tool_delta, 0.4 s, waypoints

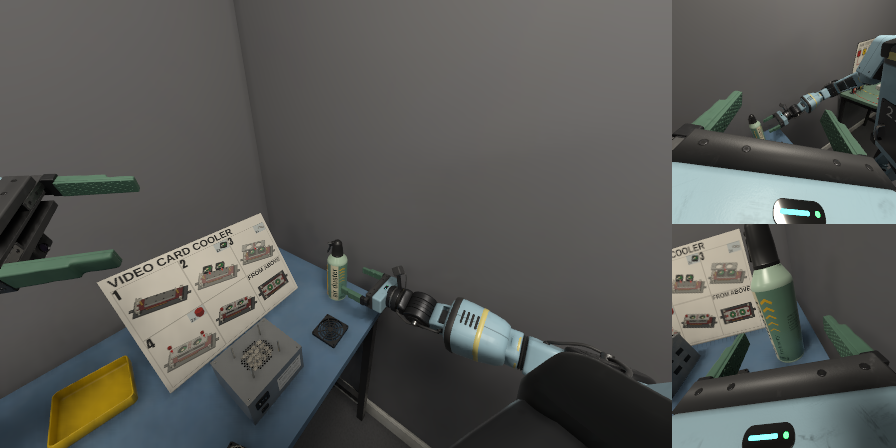R 65 500 542, -76 10 64, 65 -1 76, 104. L -256 118 231, 91 7 40, 35 36 -86, 110. Base. Camera 603, 0 48 88, 100 0 0

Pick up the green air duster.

R476493593500500500500 L500500500
